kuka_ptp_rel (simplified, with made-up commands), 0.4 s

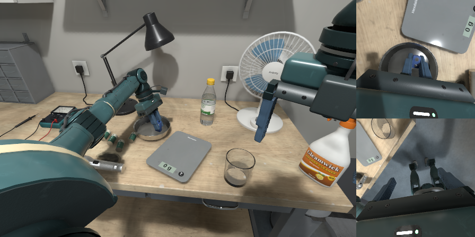R joints 114 7 -78 92 -65 103 -90, 350 43 319, 0 0 -100, 0 -100 0, 110. L joints 53 53 -25 46 74 -101 -95, 505 515 56, 8 -39 -92, -98 -22 1, 16. Torso joints 427. Camera 97 58 494, 63 54 -55, 65 -76 0

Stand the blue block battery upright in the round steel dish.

L: PTP_REL {A1 -1.10, A2 -0.53, A3 0.03, A4 -1.06, A5 -0.14, A6 1.48, A7 -1.10}
L: GRIP(0.0)
